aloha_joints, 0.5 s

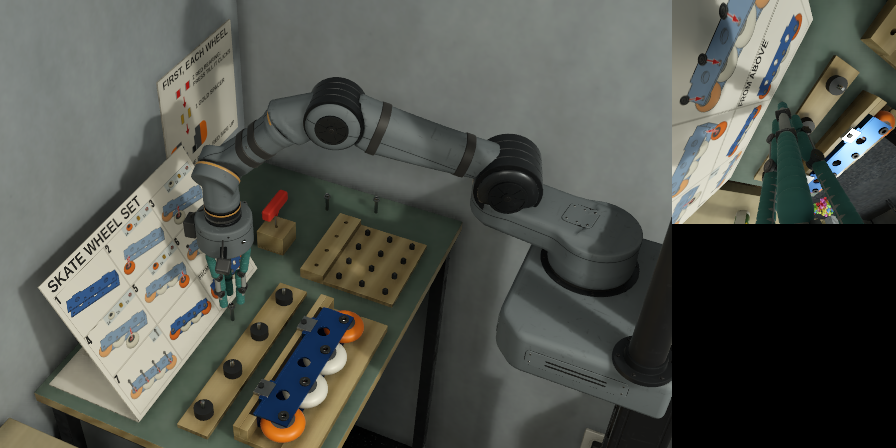R joints 7 -25 65 68 -15 55 22, 662 122 67, 0 0 -100, -31 -95 0, 21. Torso joints 899. Base. Camera -27 1135 1304, 32 -68 -66, -90 -43 1
[0.126, -0.434, 1.137, 1.187, -0.256, 0.960, 0.375, 0.16, 0.899, 0.000, 0.000, 0.000]

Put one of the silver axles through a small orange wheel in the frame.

[0.123, -0.432, 1.164, 1.177, -0.251, 0.936, 0.385, 0.16, 0.899, 0.000, 0.000, 0.000]
